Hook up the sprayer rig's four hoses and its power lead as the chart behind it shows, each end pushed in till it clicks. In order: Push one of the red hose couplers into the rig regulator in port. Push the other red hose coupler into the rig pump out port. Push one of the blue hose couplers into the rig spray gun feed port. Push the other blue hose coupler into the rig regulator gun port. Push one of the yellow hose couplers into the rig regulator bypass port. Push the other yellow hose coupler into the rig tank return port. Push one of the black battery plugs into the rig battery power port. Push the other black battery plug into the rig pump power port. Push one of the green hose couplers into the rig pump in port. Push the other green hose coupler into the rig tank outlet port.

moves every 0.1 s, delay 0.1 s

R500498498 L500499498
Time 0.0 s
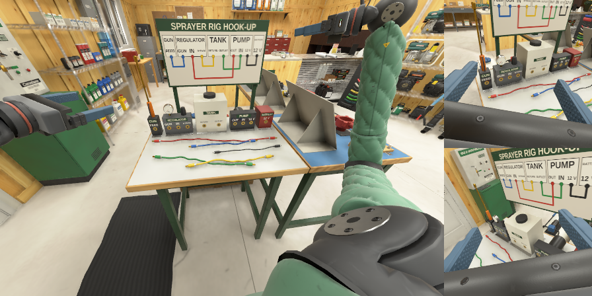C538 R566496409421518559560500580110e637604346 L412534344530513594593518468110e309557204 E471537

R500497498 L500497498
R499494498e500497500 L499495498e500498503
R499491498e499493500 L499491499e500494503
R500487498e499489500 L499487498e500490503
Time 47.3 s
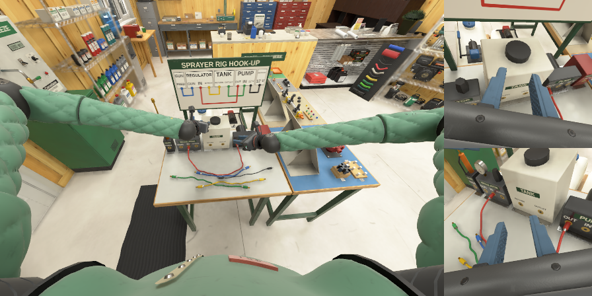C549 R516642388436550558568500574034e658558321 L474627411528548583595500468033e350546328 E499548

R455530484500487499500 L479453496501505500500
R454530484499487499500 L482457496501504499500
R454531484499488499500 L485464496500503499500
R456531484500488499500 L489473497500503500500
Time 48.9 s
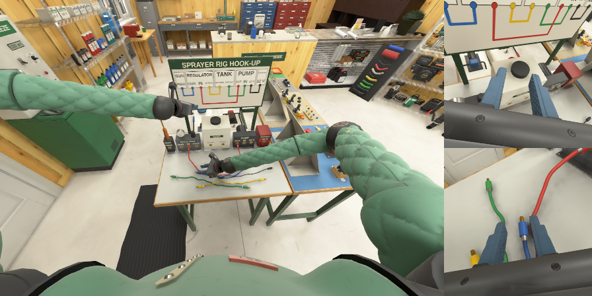C549 R465691373419554522526500596034e615594344 L462601408536547581592500460033e337529312 E499548

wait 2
R503499500 L503498499
L504499499
hold
R501498499
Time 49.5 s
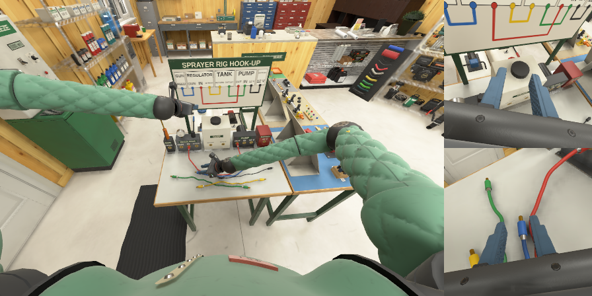C549 R465691373419554522526500596034e615594344 L463601409536547581592500460033e338529313 E499548

hold
R500499499500500500489
R498504500 L501498498
R495510501501501500500
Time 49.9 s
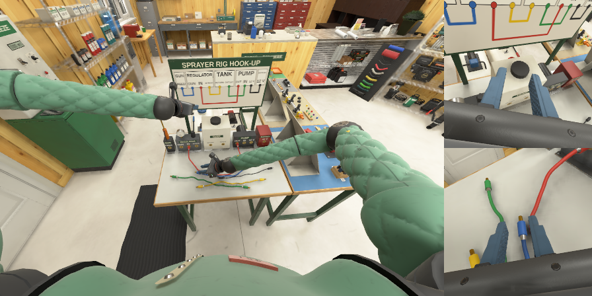C549 R465692373419554522526500596023e615594344 L463601409536547581592500460033e337529312 E499548

R493516501
R493518501
R495516502500501500500
R496513501
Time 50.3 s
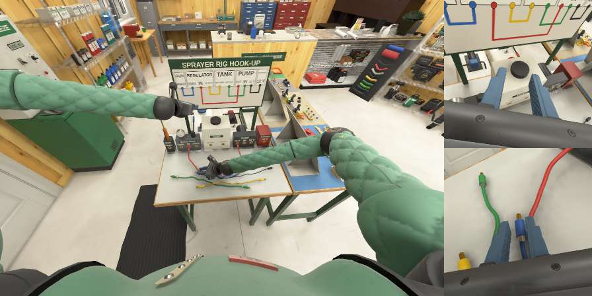C549 R462699374419554523527500596023e612600343 L463601409536547581592500460033e338529312 E499548

R498510499
R500506499
R501506499
hold
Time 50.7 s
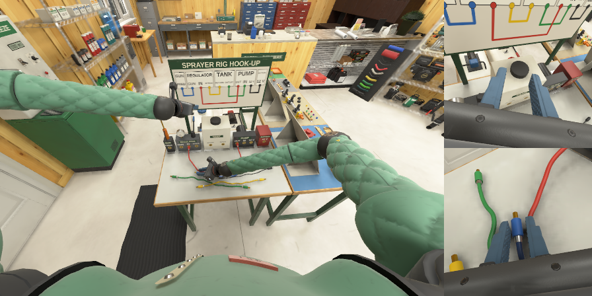C549 R461702375419553524528499596022e610604342 L463601409536547581592500460033e337529313 E499548

hold
hold
hold
hold
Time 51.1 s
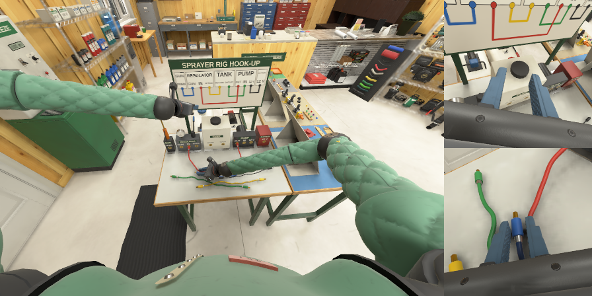C549 R461702375419553524528499596022e611605342 L463601409536547581592500460033e337529313 E499548

R500505499499500499478
hold
hold
hold
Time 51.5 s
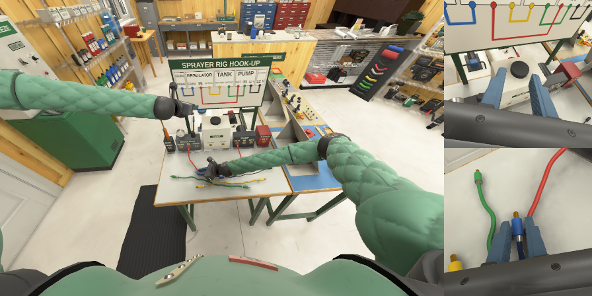C549 R461701375419553525528499596015e610605342 L463601409536547581592500460033e337529313 E499548

hold
hold
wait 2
R500502497
R500498497
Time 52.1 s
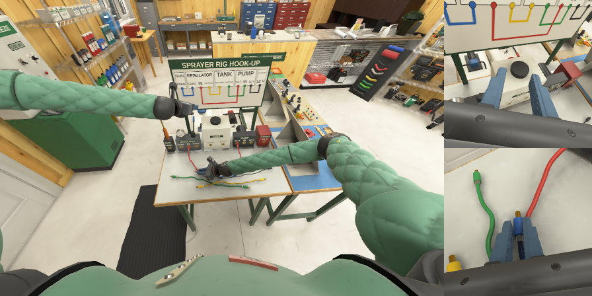C549 R461701375419553525528498596015e610605341 L463601409536547581592500460033e337529313 E499548

R500490497
R499481497499500500500
R498469500500502500500
R494465501500504500500
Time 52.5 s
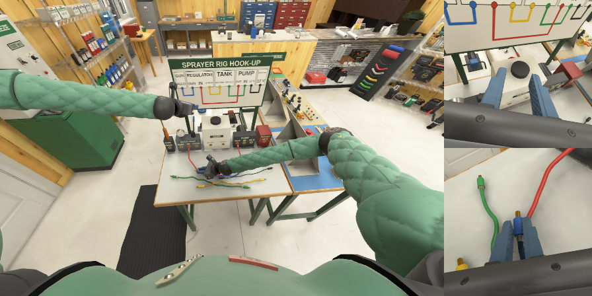C549 R461697374419554524529500596015e611600343 L463601408536547581592500460033e338529312 E499548

R485467506500509500500
R475477510500515500500e475499510
R470488513500519500500e468514506
R469495514501520500500e464522504
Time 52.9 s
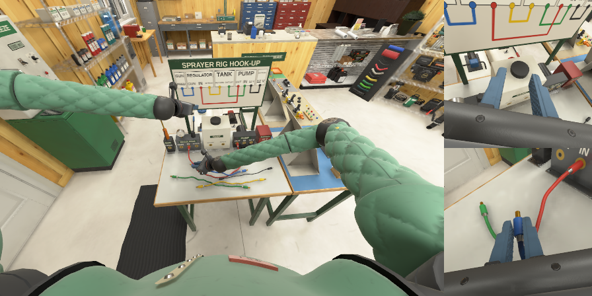C549 R453686378424554536543500590014e606593348 L463601409536547581592500460033e337529313 E499548

R470498514501520500500e461523503
R470498513501521501500e457526501
R470497513501521501500
R470498513500521500500
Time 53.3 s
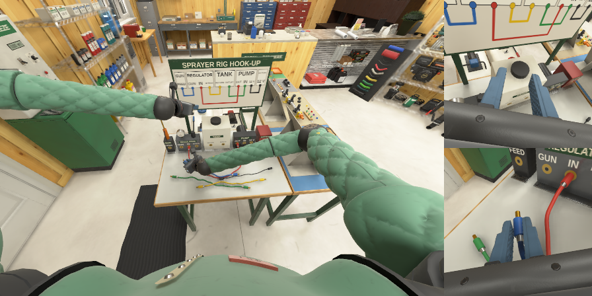C549 R440685384437553557567500574014e592601349 L463601408536547581592500460033e338529312 E499548

R471498512500520500500
R470498512501521500500
R472499512501521500500
R471498512501521500500
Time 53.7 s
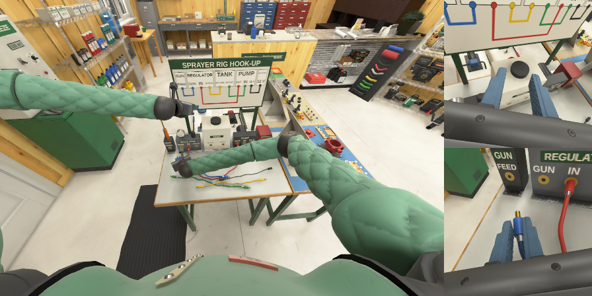C549 R428685389456553572585500552014e573610348 L463601408536547581592500460033e338529313 E499548

R472498512500520500500
R471498512500520500500
R473501515501520500500
R474504519501518500500
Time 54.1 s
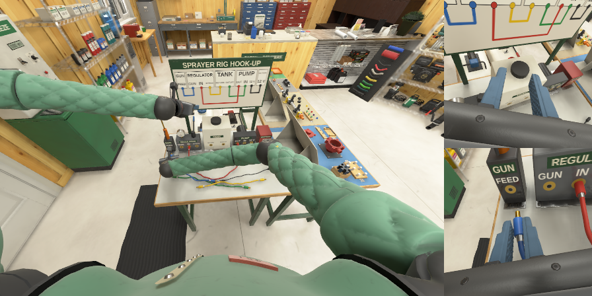C549 R414685396481553583597500523014e546618343 L464601408536547581592500460033e339529313 E499548

R482509523501513500500
R489512526500507500500
R496512523500503500500
R500509517
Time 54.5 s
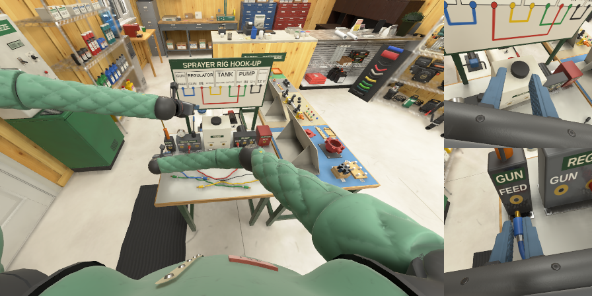C549 R409690406492553585599499510014e532621339 L464601409536547581592500460033e340529313 E499548

R502504508
hold
R501499499
hold
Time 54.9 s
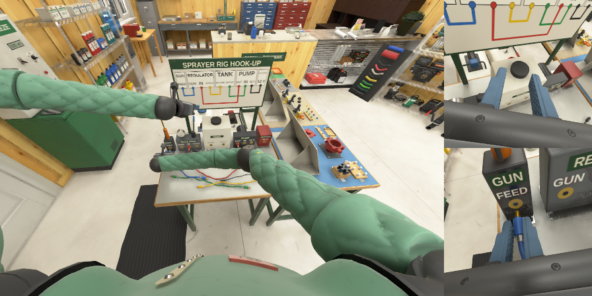C549 R408691408492553585599499510014e531621338 L464601408536547581592500460033e339529313 E499548

R500499500
R500498503
R500498506500501501500
R501498508499501501500
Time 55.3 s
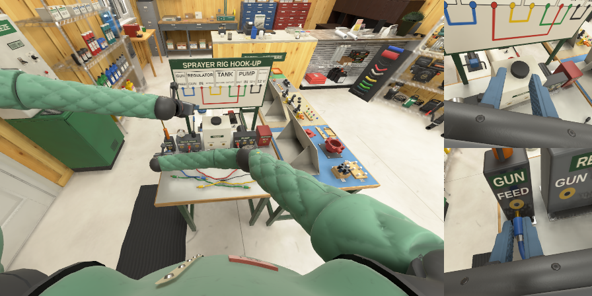C549 R408691410492553585600500510014e530621338 L464601409536547581592500460033e340529313 E499548

R501499507
R500498507
R500498506
R500498507
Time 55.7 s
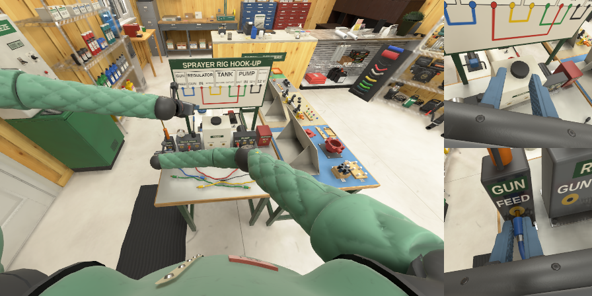C549 R408692413492554584600500509014e529620338 L464601408536547581592500460033e339529313 E499548

R500498507
R500498508
R500498508
R500498509
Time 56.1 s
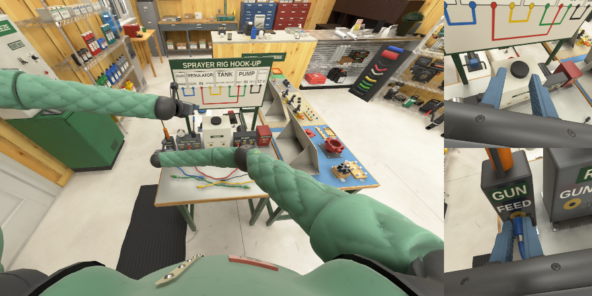C549 R407692416493554584600500509014e527620339 L464601409536547581592500460033e339529314 E499548

R500498510
hold
R500498510
hold
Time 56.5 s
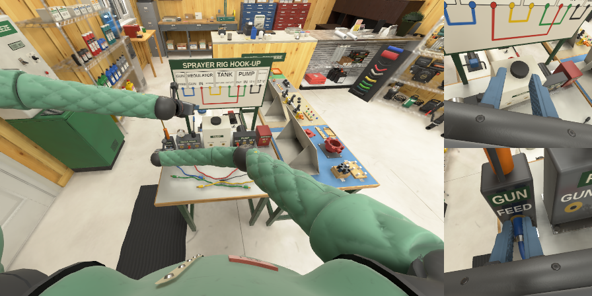C549 R407692417493554584600500509014e527619339 L464601409536547581592500460033e339529314 E499548

hold
R500498503
R501498500e493498499
R501498498
R501498497
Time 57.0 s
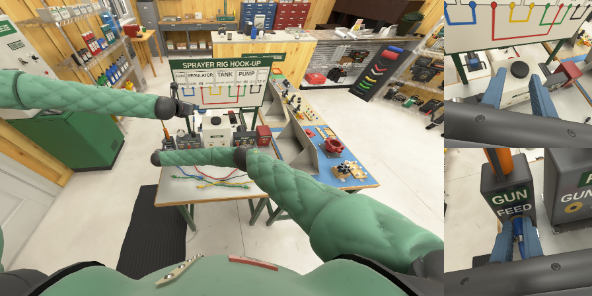C549 R407692417492554584600500509014e527619339 L464601409536547581592500460033e339529314 E499548

hold
hold
R501498498500500500520
hold
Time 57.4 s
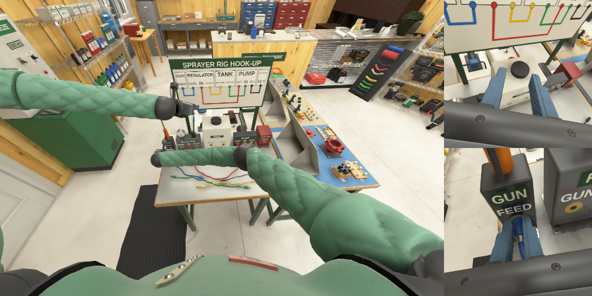C549 R407692416492553584600500509014e528619339 L464601408536547581592500460033e339529313 E499548

R501498499
R501497499
R502490495
R504481490500499500500
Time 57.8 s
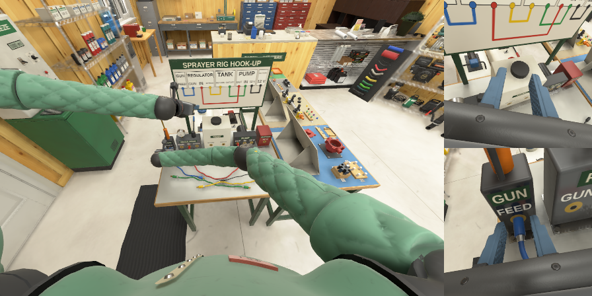C549 R407691416492553584600500509034e528619339 L464601408536547581592500460033e339529313 E499548

R509472485500498500500
R517468483500497500500
R531470484500495500500
R544474488500492500500
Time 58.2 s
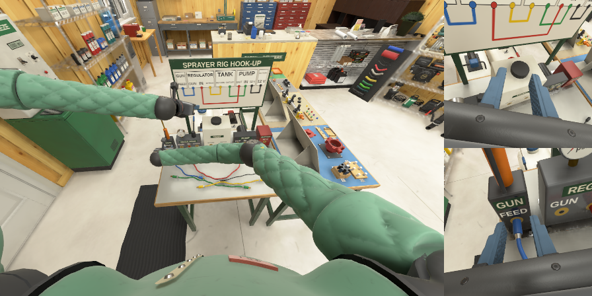C549 R411682411490553584599500512034e536616343 L464601408536547581592500460033e340529313 E499548

R551483494500490500500e561487513
R554490498500490500500e562486510
R556493500500489500500e563485507
R555493500500489500500e563484503
